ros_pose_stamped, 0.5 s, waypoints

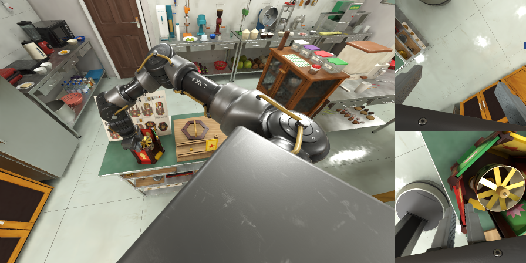R 566 -135 162, 0 0 -100, 67 -74 0, 16. L 484 410 498, 0 0 -100, 0 100 0, 110. Base. Head -49 51. Camera 100 -57 747, 41 -48 -78, -76 -65 0
right_pose: {position: {x: 0.5658, y: -0.1348, z: 0.1616}, orientation: {x: 0.933, y: 0.359, z: 0.002, w: 0.001}}
right_gripper: {position: 0.0158}
left_pose: {position: {x: 0.4837, y: 0.4096, z: 0.4979}, orientation: {x: 0.000, y: -1.000, z: 0.000, w: 0.000}}
left_gripper: {position: 0.1100}
base: {forward: 0.0000, left: 0.0000, turn_left: 0.000}
head: {pan: -0.863, tilt: 0.892}

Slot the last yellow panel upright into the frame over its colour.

right_pose: {position: {x: 0.5036, y: -0.2128, z: 0.1960}, orientation: {x: 0.926, y: 0.376, z: -0.001, w: -0.005}}
right_gripper: {position: 0.0298}
left_pose: {position: {x: 0.4833, y: 0.4094, z: 0.4982}, orientation: {x: 0.000, y: -1.000, z: 0.000, w: 0.000}}
